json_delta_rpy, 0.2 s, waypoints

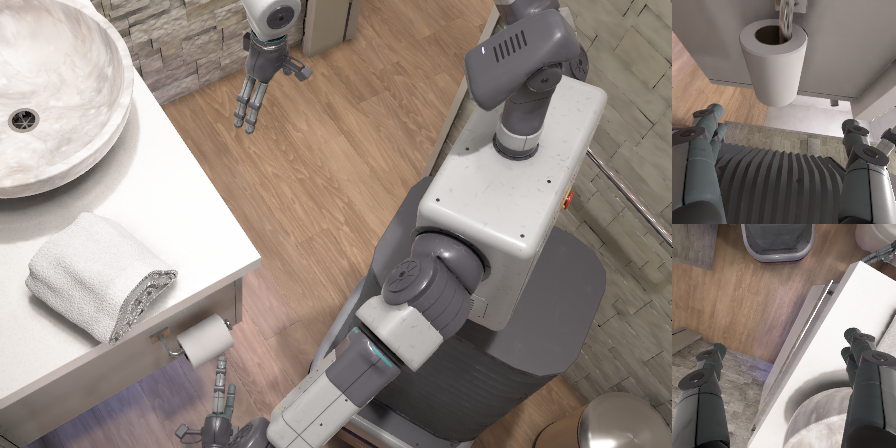R 489 16 1077, 0 0 -100, 0 100 0, 126, tips 0 -75 146, 12 74 147, -12 74 147. L 344 393 640, 44 -89 -9, 9 -6 99, 126, tips 0 75 146, 12 -74 147, -12 -74 146. Camera 89 718 2141, 14 -45 -88, -87 -49 11

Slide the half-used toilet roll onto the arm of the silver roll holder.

{"right": {"position": {"x": 0.4, "y": -0.1, "z": -0.2}, "rotation": {"roll": 0.1, "pitch": -0.1, "yaw": 0.0}}, "left": {"position": {"x": -6.5, "y": 2.9, "z": 3.9}, "rotation": {"roll": -0.2, "pitch": 0.0, "yaw": -0.2}, "thumb": {"thumb_x": 0.0, "thumb_y": -0.1, "thumb_z": 0.1}, "index": {"index_x": 0.0, "index_y": -0.1, "index_z": 0.2}, "middle": {"middle_x": 0.0, "middle_y": -0.1, "middle_z": 0.0}}}
